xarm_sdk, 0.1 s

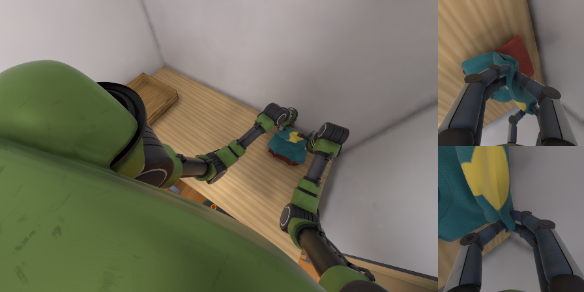R 672 -156 158, 73 2 -69, 69 1 73, 0, tips 0 -12 144, 12 6 147, -12 3 146. L 670 -17 159, 30 -18 -94, 80 -49 35, 2, tips 0 11 144, 12 -8 146, -12 -8 146. Base. Camera 87 34 834, 38 25 -89, 55 -84 0
right.set_servo_cartesian([672.0, -156.4, 157.6, 133.4, -0.2, 91.0])
right.set_gripper_position(0)
right.move_thumb(0.0, -11.9, 143.6)
right.move_index(11.5, 6.0, 146.5)
right.move_middle(-11.5, 2.8, 146.2)
left.set_servo_cartesian([669.7, -17.5, 159.1, 159.4, -0.1, 58.5])
left.set_gripper_position(16)
left.move_thumb(0.0, 11.3, 144.3)
left.move_index(11.5, -8.3, 146.3)
left.move_middle(-11.5, -8.0, 145.8)
base.move(0.0, 0.0, 0.0)

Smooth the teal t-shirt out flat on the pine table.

right.set_servo_cartesian([653.4, -157.8, 176.9, 129.8, -0.2, 91.0])
right.move_thumb(0.0, 8.6, 133.0)
right.move_index(11.5, -12.7, 136.8)
right.move_middle(-11.5, -14.4, 136.9)
left.set_servo_cartesian([651.1, -18.5, 178.3, 156.1, -0.2, 58.0])
left.set_gripper_position(0)
left.move_thumb(0.0, -9.7, 133.6)
left.move_index(11.5, 9.1, 138.2)
left.move_middle(-11.5, 8.2, 138.1)
base.move(-0.2, 0.2, 0.0)
